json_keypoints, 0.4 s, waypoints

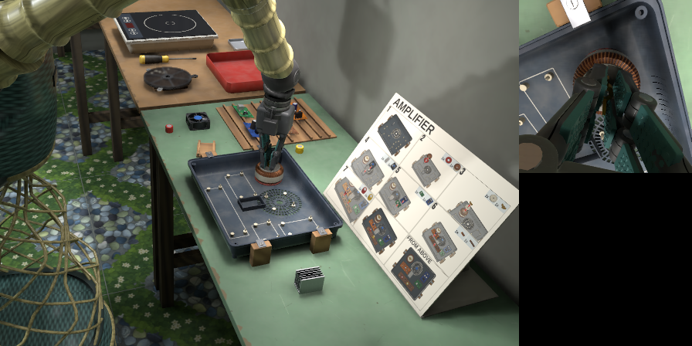R 700 -131 64, -1 1 -100, 87 -50 -1, 9. Base. Camera 365 -1292 822, 22 80 -55, 98 -21 8
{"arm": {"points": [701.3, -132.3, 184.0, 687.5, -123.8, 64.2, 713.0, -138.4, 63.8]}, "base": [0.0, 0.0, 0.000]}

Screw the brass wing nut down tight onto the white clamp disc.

{"arm": {"points": [701.5, -132.6, 183.7, 671.8, -115.3, 64.2, 729.1, -147.3, 63.3]}}
